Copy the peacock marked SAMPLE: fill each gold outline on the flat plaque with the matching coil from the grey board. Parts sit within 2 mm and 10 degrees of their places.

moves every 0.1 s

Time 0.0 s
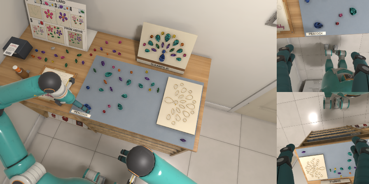C567 R507675254500600500408500539126t500425646i512574647m488574647e560653215 L431691316500600500592500462126t500575645i512426647m488426647e363659301

hold
B504501501
B515504505
B529508510
B542512514
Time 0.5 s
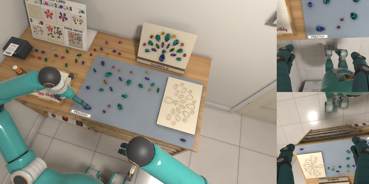C567 R507675264500600501407499537126t500425646i512574647m488574647e561653223 L429691324500600500593500463126t500575645i512426647m488426647e362659306

B551514516
B556516518
B557516519
B554515518
B546513515
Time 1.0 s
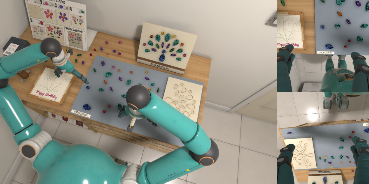C567 R506675300500600500405500531126t500425646i512574647m488574647e562653262 L424692355500600499595500470126t500575645i512426647m488426647e358659332

B536510512
B523506508
B509503503
hold
hold
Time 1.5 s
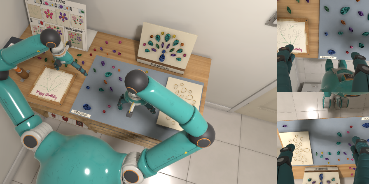C567 R504675309500600500404500529126t500425646i512574647m488574647e561653277 L422691362500600499596500472126t500575645i512426647m488426647e356659341

hold
hold
hold
hold
hold
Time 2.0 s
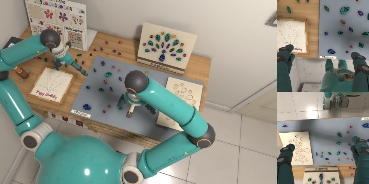C567 R505675309500600500404500529126t500425646i512574647m488574647e561653276 L422691362500600499596500472126t500575645i512426647m488426647e356659341

R494504506500503500500t500508500i500492500m500492500e497501508 L492503500t500492500i500509500m500509500
R487508512500508500500t500512500i500488500m500488500e494503518 L483507500t500488500i500512500m500512500e486513500
R479513519500514500500t500511500i500489500m500489500e489504527 L473512501t500489500i500511500m500511500
R473517525500519500500t500509499i500490499m500490499e484501528 L465515502t500491499i500511499m500511499
R467521531500522500500t500507500i500489500m500489500 L456519501501500500500t500493500i500511500m500511500
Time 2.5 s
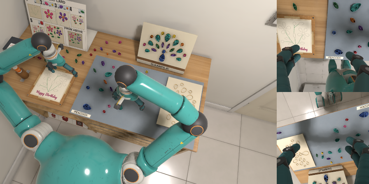C567 R494682319500600500414500551103t500439646i512559647m488559647e556654286 L409697363500600500596500471103t500561646i512442647m488442647e347666339

R463524534500523500500t500506500i500489500m500489500 L451523500t500494500i500511500m500511500
R460527536500524500500t500506500i500488500m500488500 L449527500t500494500i500512500m500512500
R460529537500524500500t500507500i500489500m500489500e468498528 L451529501t500493500i500512500m500512500
R462530536500523500500t500507500i500489500m500489500 L457530501t500492500i500512500m500512500
R462531536501524501500t500508500i500488500m500488500e467510531 L464530500t500492500i500512500m500512500
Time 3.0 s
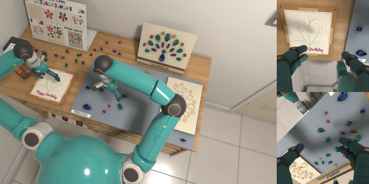C567 R473697338501600499445501583077t500449646i512542647m488542647e539653303 L383712363500600500596500471075t500551646i512459647m488459647e327679324

R463533535501524501500t500508500i500488500m500488500e468515531 L474528500t500491500i500512500m500512500
R464536534501524501500t500509500i500488500m500488500 L482526501t500491500i500512500m500512500
R465539532501524500500t500509500i500488500m500488500 L490521501t500491500i500505500m500505500
R468541529501523500500t500509500i500489500m500489500 L496514500t500490500i500505500m500505500
R473542525500524500500t500512500i500494500m500494500 L499507500t500488500
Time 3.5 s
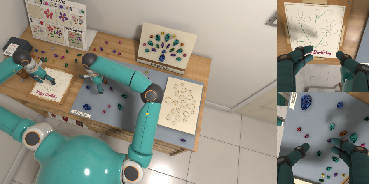C567 R455718355501600499486501599047t500462646i512526647m488526647e521661317 L376724363500600500596500471050t500538646i512470647m488470647e321684317

R478540521500523501500t500512500i500496500m500496500e478515513 Lt500498499
R485537514501521501500t500512500e484511509 Lt500489498i500510498m500510498
R491531508501517500500t500503499i500496499m500496499 Lt500498500i500501500m500501500
R496524504501510500500t500510496i500491497m500491497 Lt500489498i500506498m500506498
R499517502501505500500t500503500i500500499m500500499 Lt500500501i500496501m500496501
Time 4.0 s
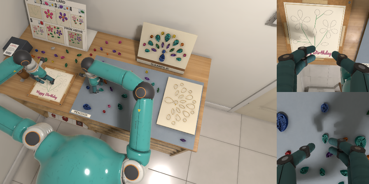C567 R449735361500600500517500599026t500476644i512519645m488519645e512668322 L376724363500600500596500471034t500527644i512476646m488476646e321684316

R500508500i500502501m500502501
R500502500 Lt500503501
hold
Ri500501500m500501500 Li500499500m500499500
R500501500t500501500i500499500m500499500
R500505501t500504499i500496499m500496499
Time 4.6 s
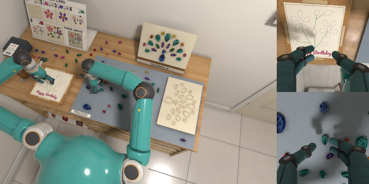C567 R449737361500600500517500598029t500476646i512522647m488522647e512669323 L376724363500600500596500471040t500529645i512472647m488472647e321684316

R500510502t500503500i500498500m500498500
R500513502500501500500t500505499i500497499m500497499
R500513502t500500501i500500501m500500501
R500512501500501500500t500499500i500501500m500501500
R500510501i500501500m500501500
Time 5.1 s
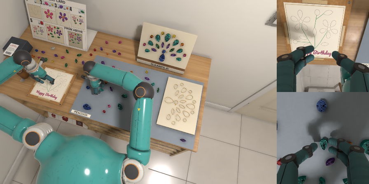C567 R449743362500600500519500598025t500479646i512520647m488520647e512672324 L376724363500600500596500471040t500529645i512472647m488472647e321684316

R500508500
R500505500
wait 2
R500500500
hold
Rt500504500i500496500m500496500
Rt500505500
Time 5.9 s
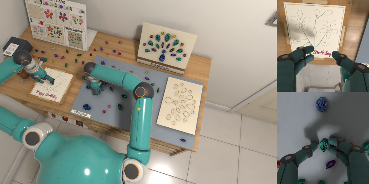C567 R449745362500600500519500598022t500480645i512519646m488519646e512674325 L376724363500600500596500471040t500529645i512472647m488472647e321684316

Ri500496500m500496500
Rt500505500i500496500m500496500
Rt500505500i500496500m500496500
Rt500505500i500496500m500496500
Rt500499500i500495500m500498500
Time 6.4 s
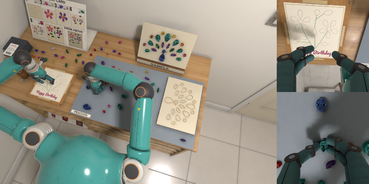C567 R449745362500600500519500598013t500485646i512515647m488515647e512674325 L376724363500600500596500471040t500529645i512472647m488472647e321684316

Rt500503498i500498499m500498499
Rt500506497i500497498m500496498
Rm500497499
Ri500497499m500497499
R500498500
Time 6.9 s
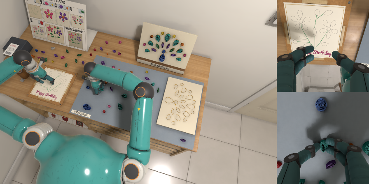C567 R449745362500600500519500598012t500486645i512515646m488515646e512674325 L376724363500600500596500471040t500529645i512472647m488472647e321684316

R500495500i500496499m500496499
R500490500
R501487500
R505483498500498500500e505490495
R512480494500495500500e513487492
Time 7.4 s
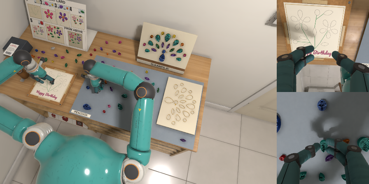C567 R450738361500600500517500599012t500486645i512515646m488515647e513671324 L376724363500600500596500471040t500529645i512472647m488472647e321684316

R527484488499490500500e528489489
R541491483499484500500e543494486
R550496479500480500500e552496481
R554499477500478500500e554500478
R555500476500478500500e554504474
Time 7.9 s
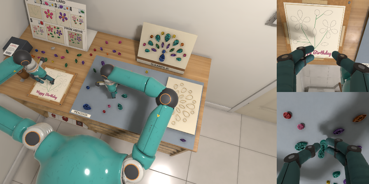C567 R474734351500600500483500599012t500486645i512515646m488514647e536667315 L376724363500600500596500471040t500529645i512472647m488472647e321684316

R555500477500478500500e551506470
R556501477499478500500e548507466
R556500476499478499500e545508463
R555500476499478499500e541509460
R555500477499477499500e538510456
